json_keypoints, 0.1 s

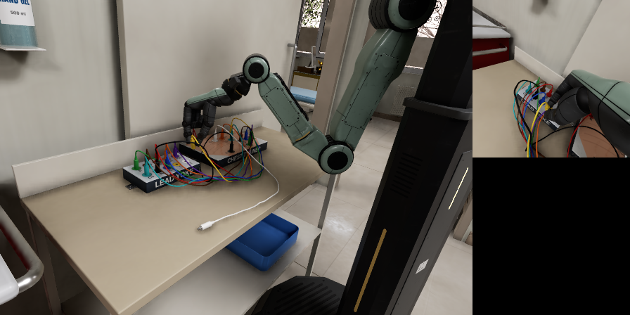R 325 425 138, -11 25 -96, 82 57 6, 0, tips 18 44 149, 21 69 151, 8 54 78, -13 51 69. Base. Camera -378 748 424, 76 -51 -40, -52 -85 9
{"arm": {"points": [338.5, 394.1, 253.4, 317.0, 418.9, 137.5, 333.5, 430.2, 138.6], "thumb": [17.6, 43.5, 149.4], "index": [21.4, 69.5, 151.0], "middle": [7.8, 53.5, 78.1], "ring": [-13.3, 50.7, 69.2]}, "base": [0.0, 0.0, 0.000]}

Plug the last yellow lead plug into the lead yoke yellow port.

{"arm": {"points": [354.0, 378.0, 247.3, 333.1, 418.0, 135.7, 351.6, 425.7, 136.8], "thumb": [19.7, 53.3, 146.5], "index": [22.4, 61.9, 148.8], "middle": [7.7, 53.5, 77.8], "ring": [-13.3, 51.2, 68.8]}, "base": [0.2, 0.0, 0.000]}
